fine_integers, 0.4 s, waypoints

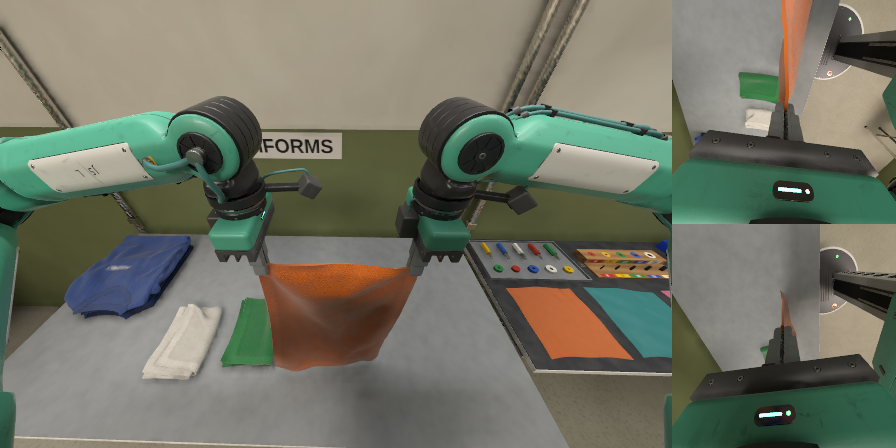R 380 -131 1267, -1 1 -100, -100 0 1, 3. L 381 124 1268, 0 0 -100, -100 1 0, 3. Base. Head 0 40. Camera 141 0 1561, 76 0 -64, 0 -100 0
38036,-13135,126738,-22198,22219,132,265,38078,12371,126806,-22126,22287,30,294,0,0,0,5,6969

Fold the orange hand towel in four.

38071,-13526,126667,-22129,22273,141,0,38013,12186,126532,-22112,22286,14,0,-6,8,1,-41,6970
